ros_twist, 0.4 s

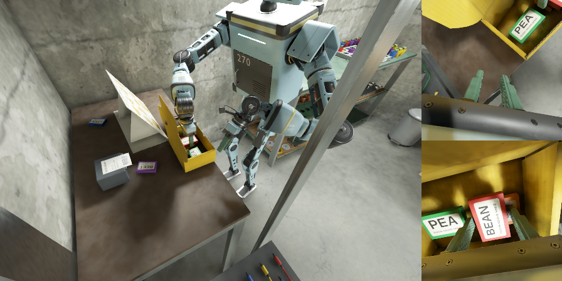R 491 6 36, -1 0 -100, -15 -99 0, 67. L 463 238 152, 53 -8 -84, -82 -30 -48, 32. Base. Camera 841 641 719, -45 -57 -69, -80 60 2

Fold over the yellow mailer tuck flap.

right_twist: {linear: {x: -0.022, y: -0.007, z: 0.166}, angular: {x: 0.04, y: 0.04, z: -0.04}}
right_gripper: {position: 0.067}
left_twist: {linear: {x: 0.000, y: 0.000, z: 0.000}, angular: {x: 0.00, y: 0.00, z: 0.00}}
left_gripper: {position: 0.032}
cmd_vel: {linear: {x: 0.000, y: 0.000}, angular: {z: 0.000}}
